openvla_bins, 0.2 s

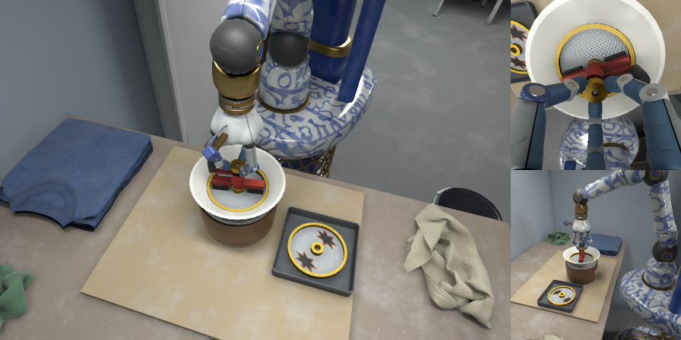R -35 -12 670, -4 65 76, -56 -64 52, 23, tips 0 -20 146, 17 9 145, -17 9 146. Base. Camera 1507, 4 -65 -76

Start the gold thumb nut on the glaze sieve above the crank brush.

128 128 128 125 179 188 14 128 128 128 128 128 128 128 128 128 128 128 128
